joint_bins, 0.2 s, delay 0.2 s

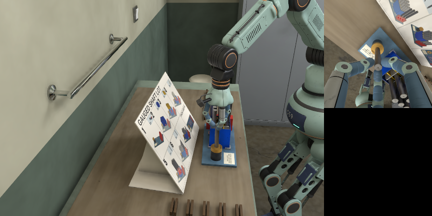R joints -22 34 82 -4 57 118, 522 215 173, 0 0 -100, -8 -100 0, 16, tips 0 -17 146, 14 8 147, -14 8 147. Torso joints 280. Base. Camera 873 1107 750, -15 -87 -47, -98 18 -3

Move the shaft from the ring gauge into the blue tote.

128 128 128 128 128 128 0 128 136 123 116 121 120 141 120 120 128 128 128 128
